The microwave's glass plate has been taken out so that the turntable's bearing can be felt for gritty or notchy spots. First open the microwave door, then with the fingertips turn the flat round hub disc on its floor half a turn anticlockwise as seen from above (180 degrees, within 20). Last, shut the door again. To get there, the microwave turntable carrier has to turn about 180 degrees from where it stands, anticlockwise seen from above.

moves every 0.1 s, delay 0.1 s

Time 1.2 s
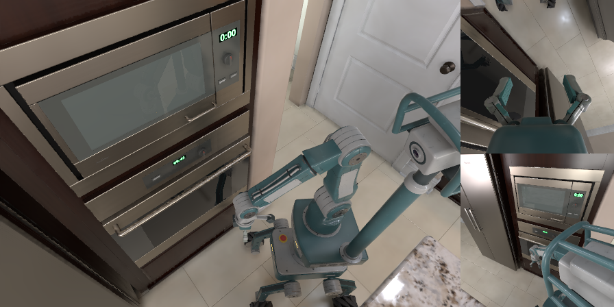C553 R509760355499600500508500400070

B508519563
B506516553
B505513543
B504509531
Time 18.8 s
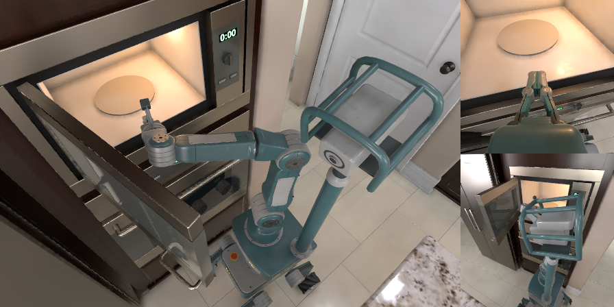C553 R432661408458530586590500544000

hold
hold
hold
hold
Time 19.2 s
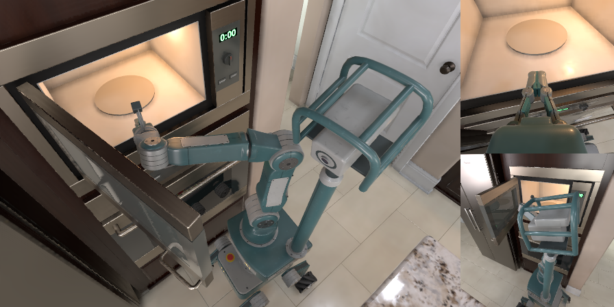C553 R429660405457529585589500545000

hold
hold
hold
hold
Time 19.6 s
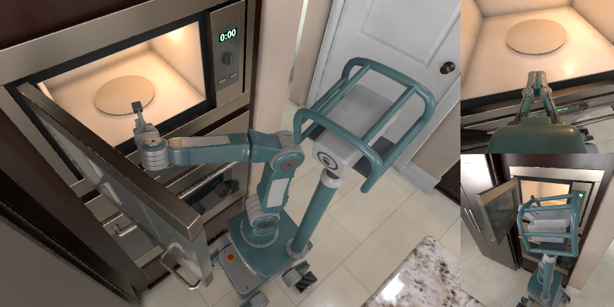C553 R429660405457529585589500545000

hold
R497500504499501499500
R492501508498501498500
R486502513496502497500
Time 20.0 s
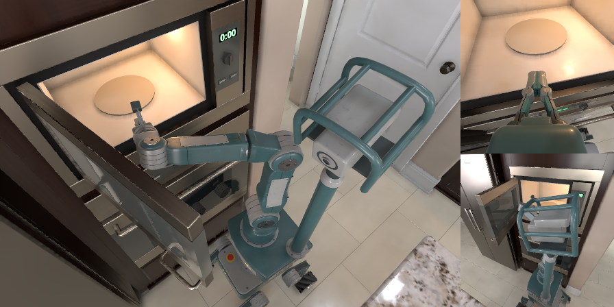C553 R427661406458531585590499545000

R480503518494502495500
R473506524492503494500
R468507529491503494500
R465508531491501495500
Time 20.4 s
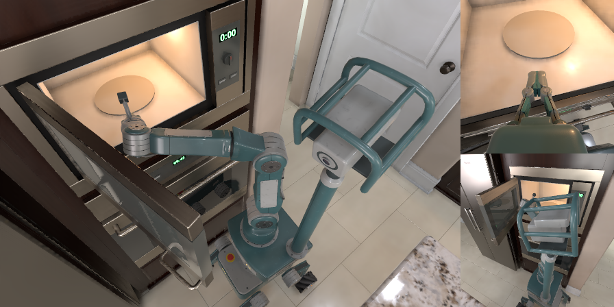C553 R418663415463542583591497541000

R464508532490500496500
R466508532491499497500
R468508532492498498500
R473508528494498499500
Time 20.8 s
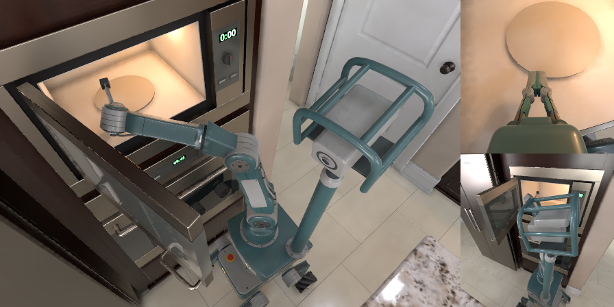C553 R402667428466555576591497542000

R478508524495498500500
R485507519
R491505514499499501500
R495504509
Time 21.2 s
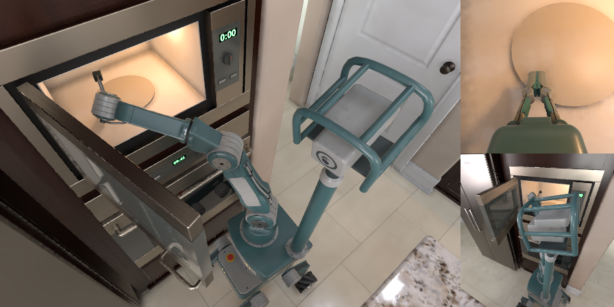C553 R393671438465560572590499544000

R499502505
hold
R501499500
hold
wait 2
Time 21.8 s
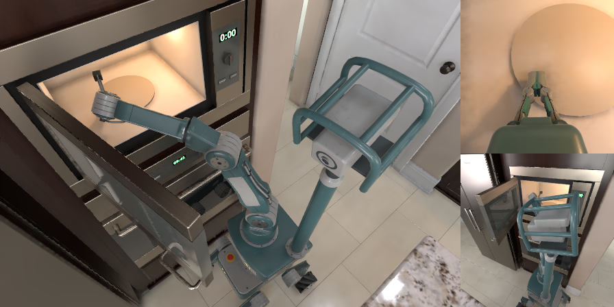C553 R392672440464560572589500545000

hold
R503497499
hold
R503498499
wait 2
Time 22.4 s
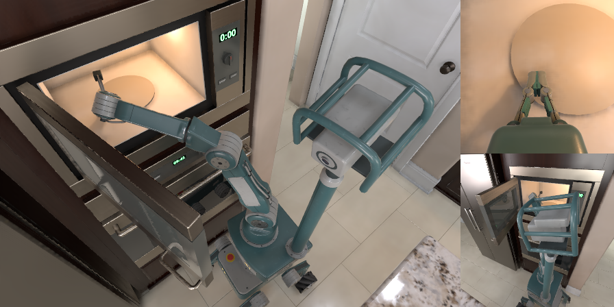C553 R393672440464560572589500545000

hold
R501500500
R501503500
R501504500
R502504500
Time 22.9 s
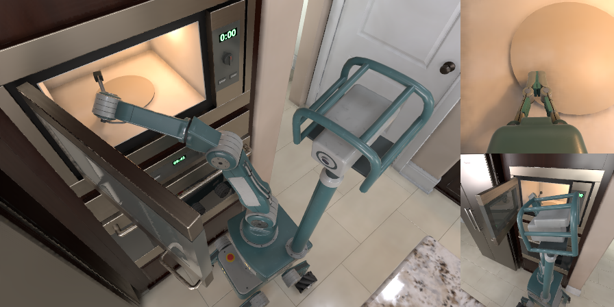C553 R393673440464560572589500545000

R502504500
R502504500
R501504500
R501504500
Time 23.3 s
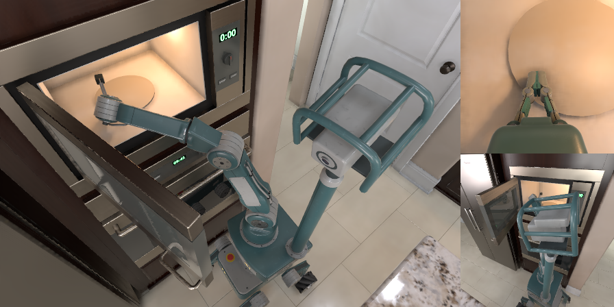C553 R393676440464560572589500545000

R501498500
hold
hold
hold
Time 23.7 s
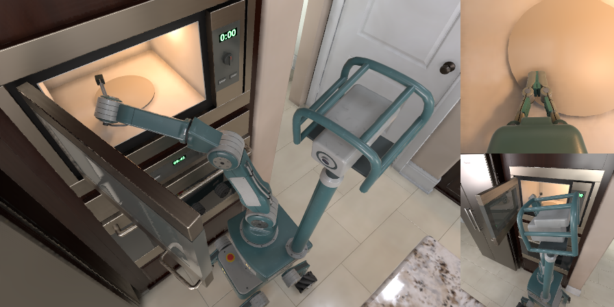C553 R393676440464560572589500545000

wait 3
R502500500
R502502500
R503504500
R505505499
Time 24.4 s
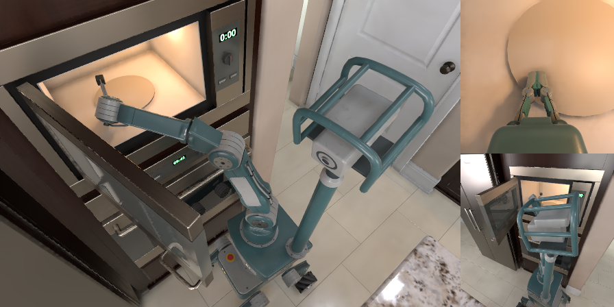C553 R393676440464559572589500545000

R511505498499500499500
R516505498
R521505500
R525505501
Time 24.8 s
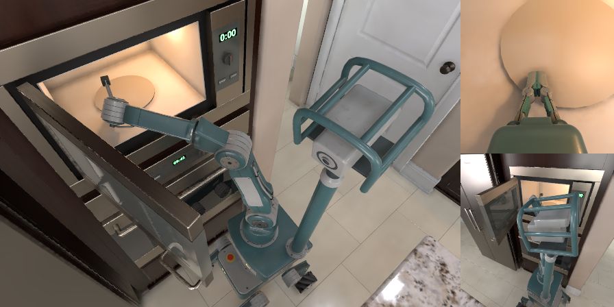C553 R398676438463559572589501545000

R527505505
R527505508
R525505512
R523505515
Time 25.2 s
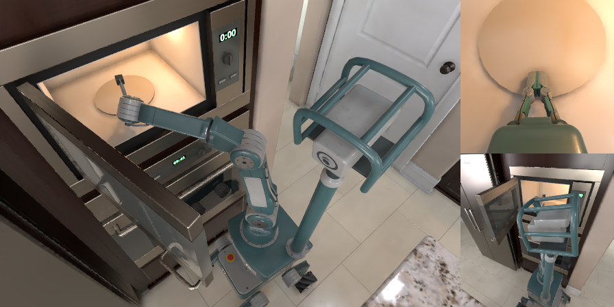C553 R409676440463559572589501545000

R521505518
R519505521
R516505523
R513505526
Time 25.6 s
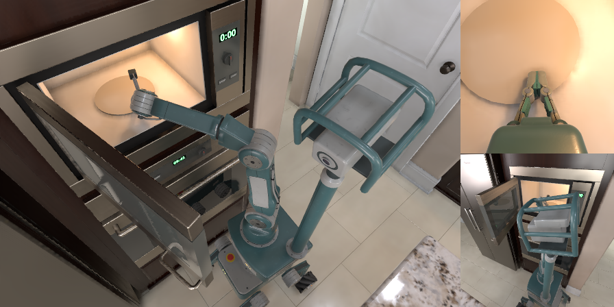C553 R418676448463559572589501545000

R509505527
R506505528
R501505529
R497505529
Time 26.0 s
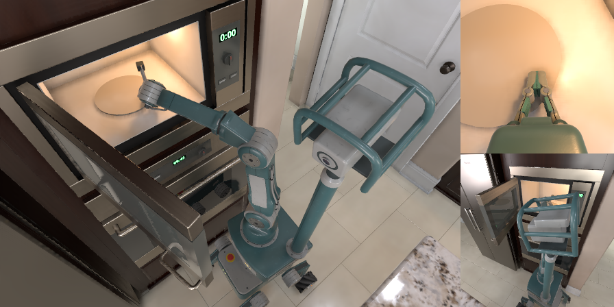C553 R421676458463559572589500545000

R493505528
R489505527
R486505526
R482505523
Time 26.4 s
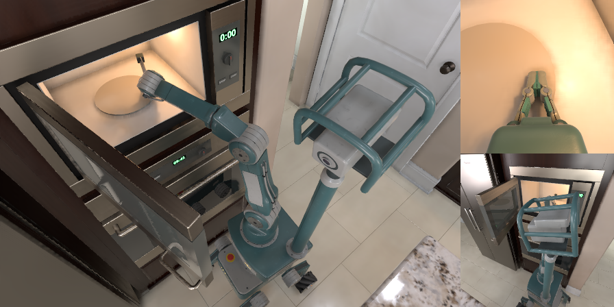C553 R418676469464559572589500545000

R481505520
R482505516
R485505511
R489505508
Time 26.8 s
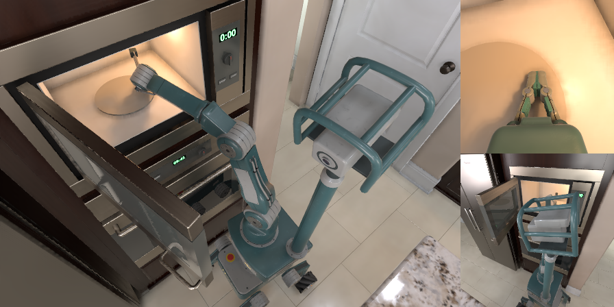C553 R411676476464559572589500545000

R494505505
hold
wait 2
R500503502
R500500502
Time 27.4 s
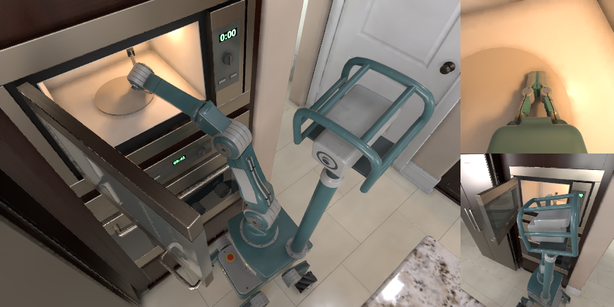C553 R409676477464559572589500545000

R500495498
R502490493
R505484483500501499500
R507482475
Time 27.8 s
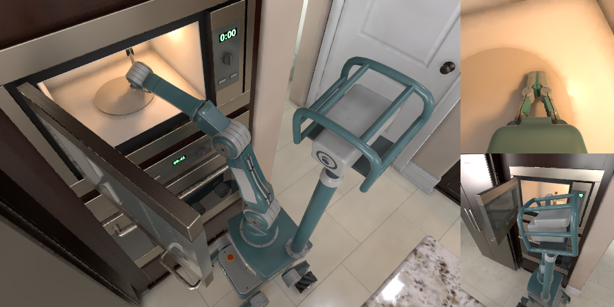C553 R409674476464560572589500545000

R509483465500502499500
R511485457500502499500
R512487451500502499500
R513490449500502499500
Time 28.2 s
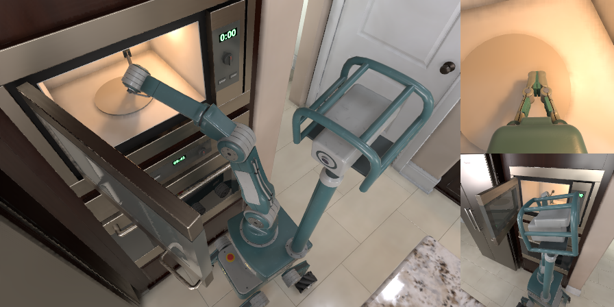C553 R412668462467561572590498543000

R514492448
R515494448499501499500
R515496449499500499500
R515497449
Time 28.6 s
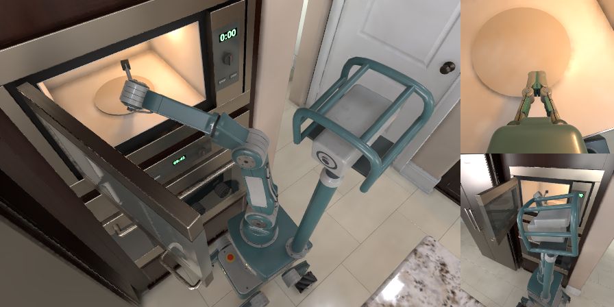C553 R417665440469561573591498541000

R515497450500499501500
R514498453500498501500
R513499459500497501500
R510499468499498501500
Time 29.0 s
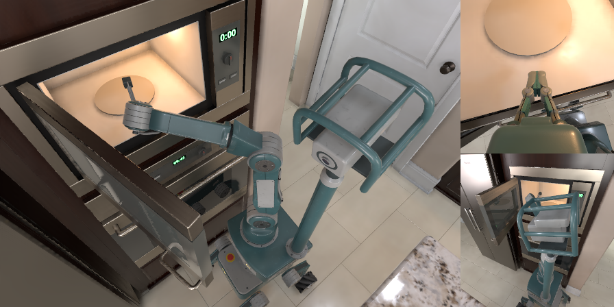C553 R423664419467560573591498542000

R507499478499499501500
R505499486500499501500
R503499494
hold
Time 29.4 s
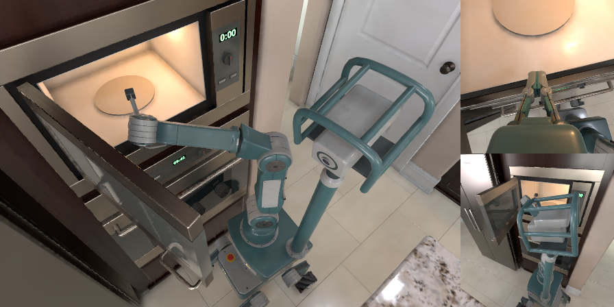C553 R427664408465560572590500544000

hold
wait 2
R499499501
R499500501
R499500501
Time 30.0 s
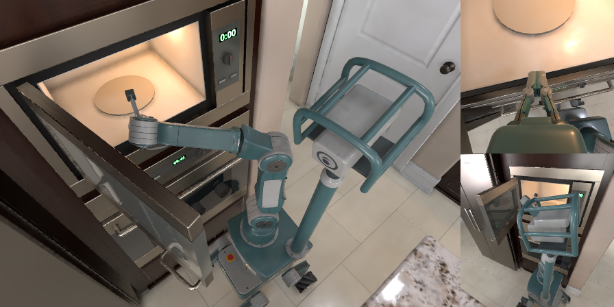C553 R427664407464560572590500545000

R500499501
hold
hold
B497502498
B490507492
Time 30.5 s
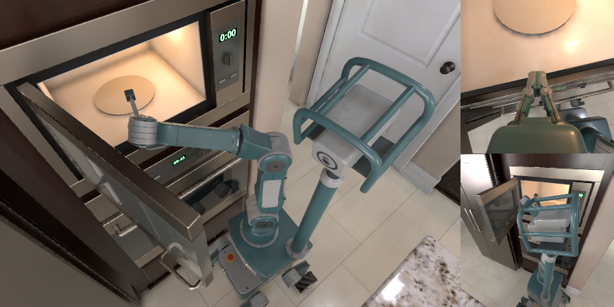C553 R426664408464560572590500545000

B479514484
B468522477
B459529470
B453534464
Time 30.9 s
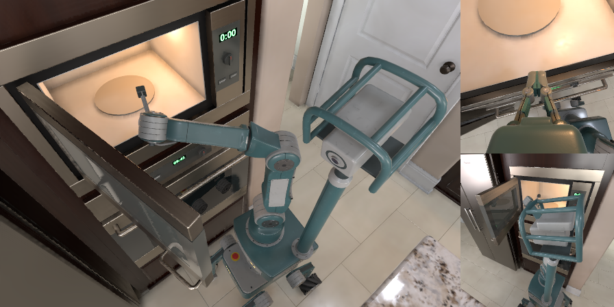C553 R436665413468560573591500541000

B449536461
B448537460
B449536461
B453533463
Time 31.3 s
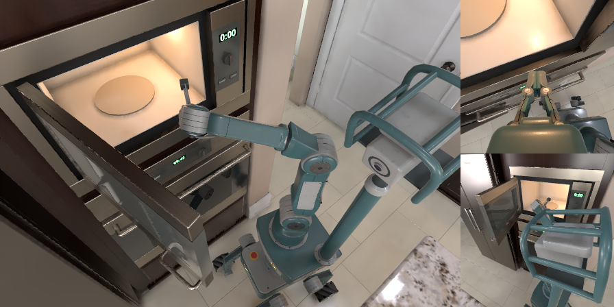C553 R467664420476560576595500530000

B459529468
B467523474
B477516482
B488508490
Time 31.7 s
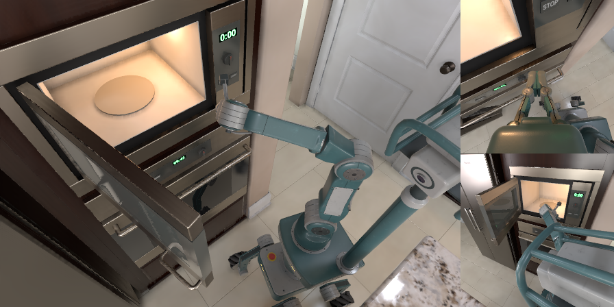C553 R494664424483560578598500521000

hold
hold
hold
hold
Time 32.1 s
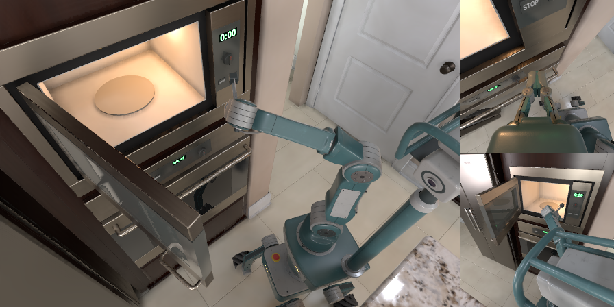C553 R498664425485560579598500519000

hold
R501498494500499499500 B500500500
R501497487500498497500
R501495477500495496500
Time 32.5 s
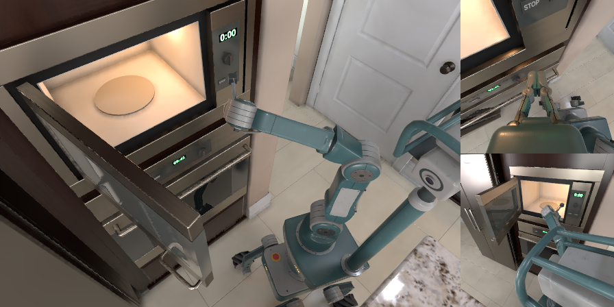C553 R498664424485560579598499520000

R501493467499493494500
R502491455499491492500
R502491446500489490500
R503490441501486489500
